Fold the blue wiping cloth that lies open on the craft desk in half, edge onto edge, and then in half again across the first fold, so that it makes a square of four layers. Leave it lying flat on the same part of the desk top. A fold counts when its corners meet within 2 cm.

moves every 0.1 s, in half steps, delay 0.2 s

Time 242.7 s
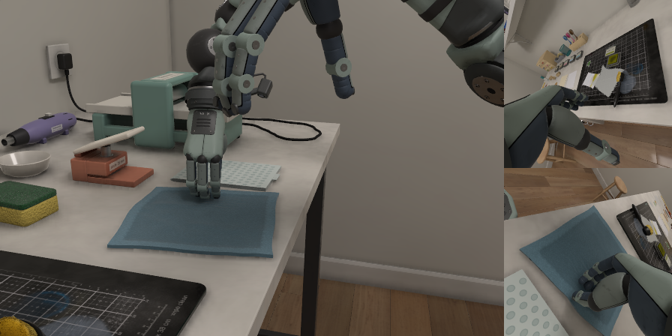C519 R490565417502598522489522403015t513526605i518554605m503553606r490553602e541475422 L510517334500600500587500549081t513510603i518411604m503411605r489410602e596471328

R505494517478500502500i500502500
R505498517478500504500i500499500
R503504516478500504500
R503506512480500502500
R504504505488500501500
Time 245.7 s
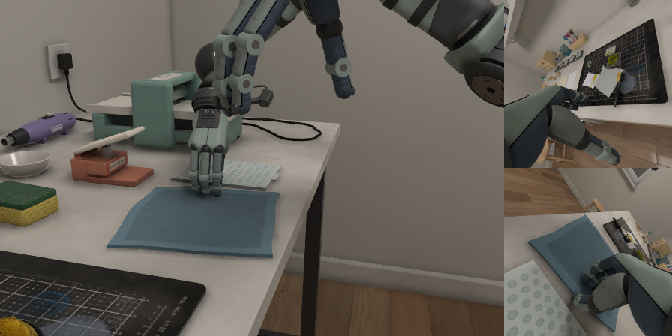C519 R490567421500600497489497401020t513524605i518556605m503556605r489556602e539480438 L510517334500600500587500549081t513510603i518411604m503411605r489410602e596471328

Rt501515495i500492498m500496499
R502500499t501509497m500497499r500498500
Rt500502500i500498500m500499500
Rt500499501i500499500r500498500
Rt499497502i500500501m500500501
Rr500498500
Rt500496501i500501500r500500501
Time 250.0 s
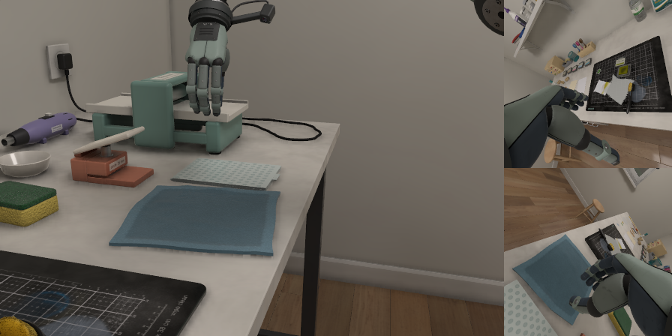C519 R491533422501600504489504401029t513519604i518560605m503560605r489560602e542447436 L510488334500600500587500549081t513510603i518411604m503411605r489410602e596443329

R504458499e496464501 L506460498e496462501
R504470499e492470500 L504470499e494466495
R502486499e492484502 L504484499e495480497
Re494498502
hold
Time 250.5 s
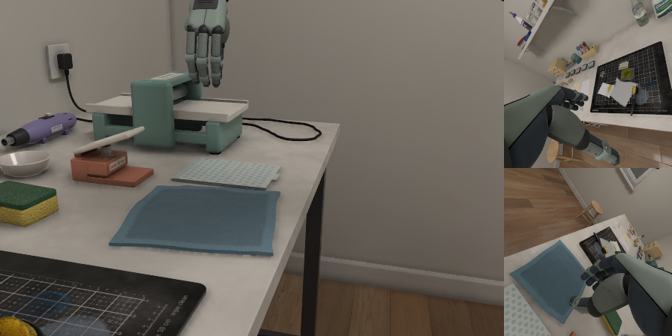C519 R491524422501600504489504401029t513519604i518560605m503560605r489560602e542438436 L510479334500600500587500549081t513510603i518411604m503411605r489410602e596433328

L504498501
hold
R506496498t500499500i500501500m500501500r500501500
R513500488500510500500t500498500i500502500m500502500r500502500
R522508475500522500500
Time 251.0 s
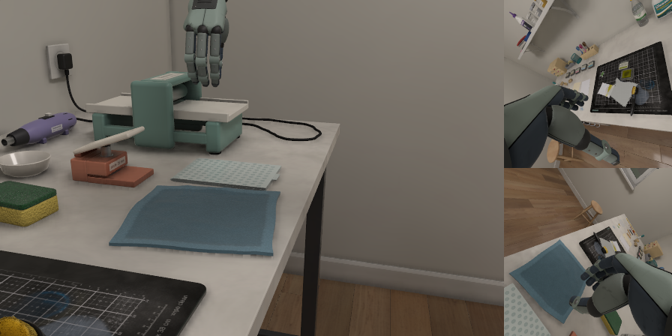C519 R491525422501600504489504401029t513518604i518560605m503560605r489560602e542438435 L510479334500600500587500549081t513510603i518411604m503411605r489410602e596433328

R529514464501530502500
R532516461501534502500
R531518464501536502500
R530520466500538500500
R528522469500536500500
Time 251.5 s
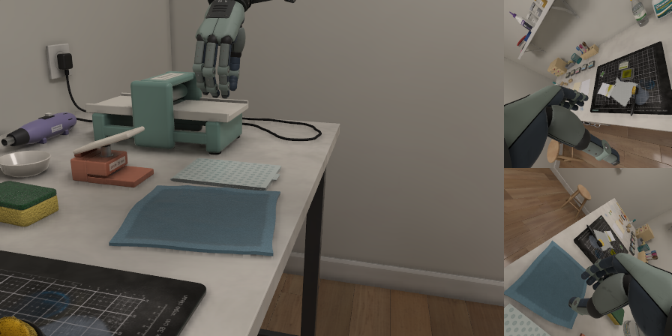C519 R497529414501600503464504407032t512517604i518562605m503562605r489562602e546432426 L510479334500600500587500549081t513510603i518411604m503411605r489410602e596433328

R526522469501536502500
R527524471501536502500
R525524472500538500500
R522526475500538500500
R520526475501536502500
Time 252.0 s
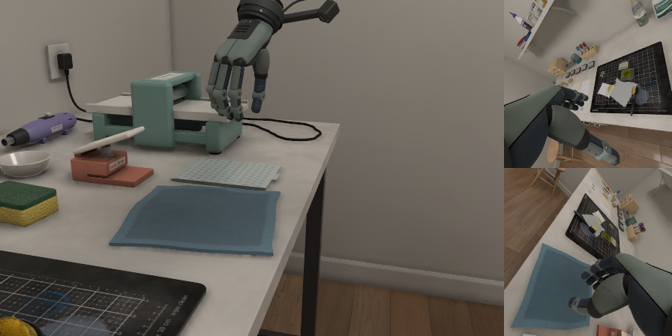C519 R503535407502600503435503424033t512517604i518562605m503562605r489562602e549430416 L510479334500600500587500549081t513510603i518411604m503411605r489410602e596433328

R521528479499536502500
R520526482499536502500
R516528483500536500500
R514530483500536500500
R512530484500536500500
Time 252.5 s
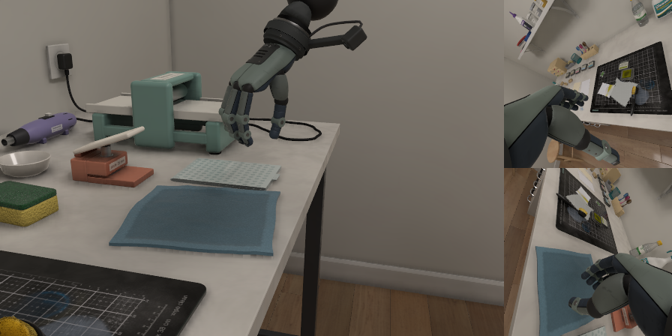C519 R507543401502600501414502449033t512517604i518562605m503562605r489562602e549432405 L510479334500600500587500549081t513510603i518411604m503411605r489410602e596434328

R513530486501536502500
R511532488501538502500
R510532491500538500500
R508532491500538500500e508532448
R507532494501536502500e502528466
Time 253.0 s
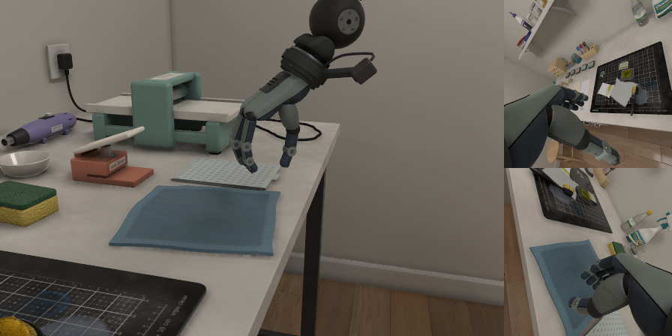C519 R510552398502600501402502480033t512517604i518562605m503562605r489562602e551439388 L510479334500600500587500549081t513510603i518411604m503411605r489410602e596434328

R505532496499536502500e496530474
R504532499499536502500e493532477
R503522497501526502500e494524485
R504510499501512502500e496512493
R502500499500504500500
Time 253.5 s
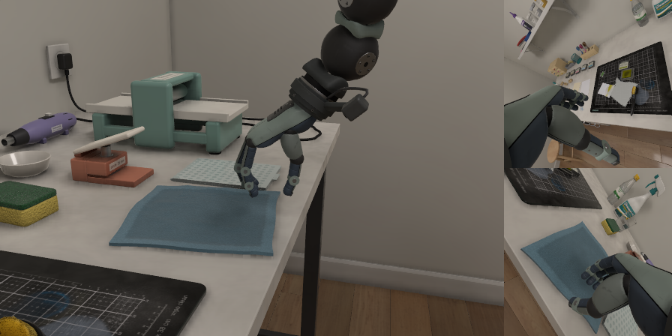C519 R510560397501600500400501510033t512517604i518562605m503562605r489562602e551446382 L510479334500600500587500549081t513510603i518411604m503411605r489410602e596434328

hold
hold
hold
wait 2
R501502498499500498500e490502509
R499506496499500496500e485502519
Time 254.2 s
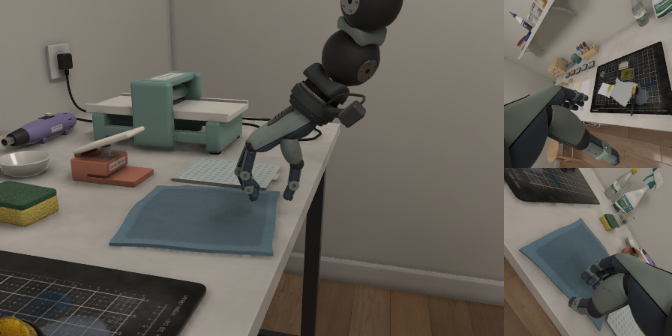C519 R510560397501600500401502511033t512517604i518562605m503562605r489562602e551446382 L510479334500600500587500549081t513510603i518411604m503411605r489410602e596434328

R499510496501498496500e481502522
R499510498501498496500e483504520
R499508498
R501508498
R503508497
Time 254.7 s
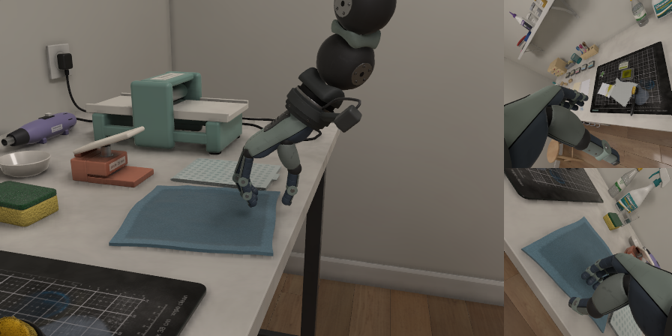C519 R510563397505600499401505511033t512517604i518562605m503562605r489562602e547447386 L510479334500600500587500549081t513510603i518411604m503411605r489410602e596434328

R504510499
R502510499
R502510499
R500508500
R502508499
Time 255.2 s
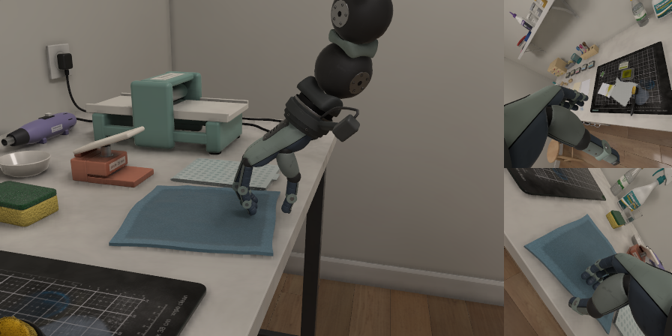C519 R510565396505600499401505511033t512517604i518562605m503562605r489562602e546450385 L510479334500600500587500549081t513510603i518411604m503411605r489410602e596434328

R502510501
R504508501
R504498499
Ri500501500
Ri500501500
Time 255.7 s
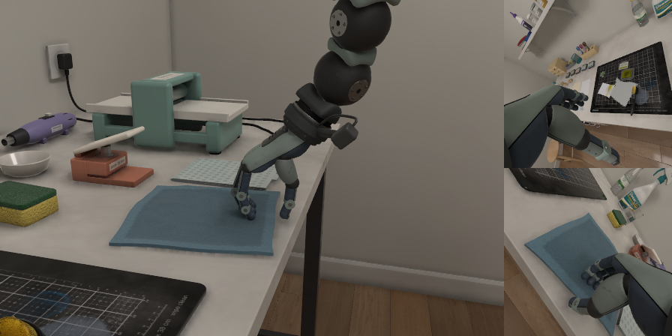C519 R509567396504600499401504510032t512517604i518561605m503561605r489562602e545451385 L510479334500600500587500549081t513510603i518411604m503411605r489410602e596434328

hold
hold
Rm500501500
Re494500508
Re482496530
Rm500501501e472494552
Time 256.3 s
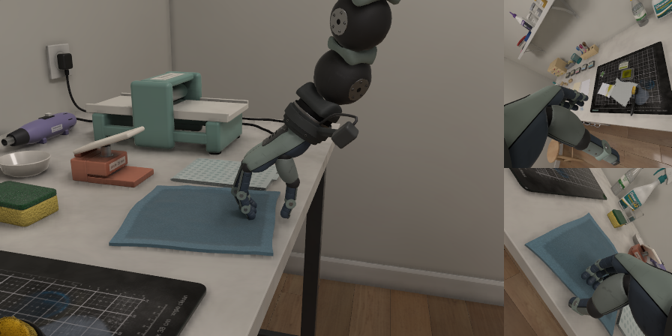C519 R509567396505600500401505510033t512517604i518562605m503562605r489562602e545451385 L510479334500600500587500549081t513510603i518411604m503411605r489410602e596434328

R502500501e468496562
Re469500563
Re469504563
Re473508558
R502502499499502498500
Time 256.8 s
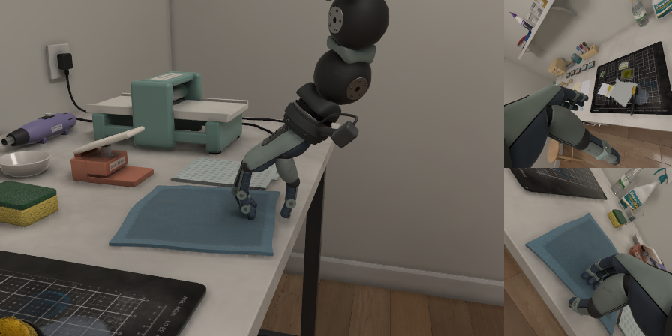C519 R509567396505600499401505511033t512517604i518562605m503562605r489562602e538450400 L510479334500600500587500549081t513510603i518411604m503411605r489410602e596433328

R504502499
R509502495501506498500
R514502490502510499500
R520502484500514500500
R525502480500516500500
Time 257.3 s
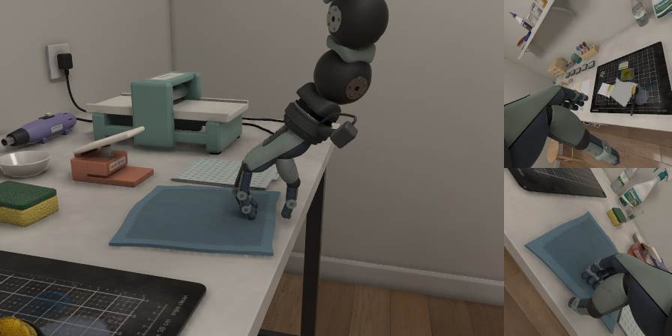C519 R510567395505600499401505515033t512517604i518563605m503563605r489562602e537450402 L510479334500600500587500549081t513510603i518411604m503411605r489410602e596434328

R529502479501518504500
R528504481503518510500
R528506483506512521500m500499500
R528508483510504533500e537562398
R527510484511500536500e540582401
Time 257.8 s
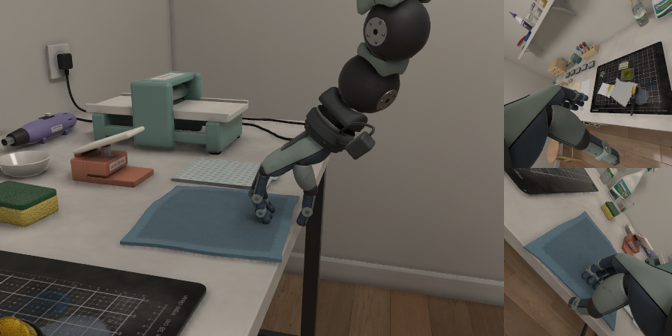C519 R516567391498600501404497528034t512517604i518563605m503563606r489562602e541454388 L510479334500600500587500549081t513510603i518411604m503411605r489410602e596434328

R521510486511500536500i500499500e533590421
R517508489510500535500e530588439
R514508492508498527500e527574457
R509504495505498515500m500498499e518542476
Re511514488
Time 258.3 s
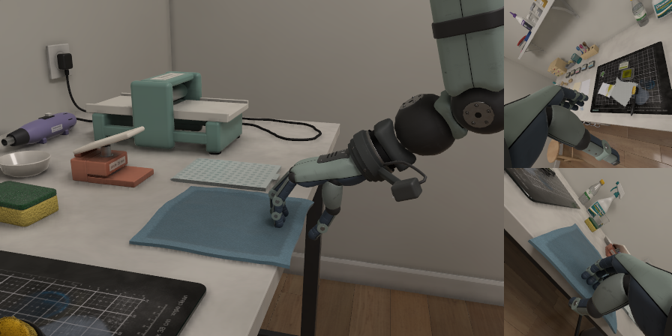C519 R519569389469595510409467527033t512517604i518562605m503563606r489562602e550474369 L510479334500600500587500549081t513510603i518411604m503411605r489410602e596434328

R502500499499500502500
hold
hold
R501500502502500506500t500502500i500497500m500498500r500498500
R499500502503498512500t500503500i500498500m500500501r500495500
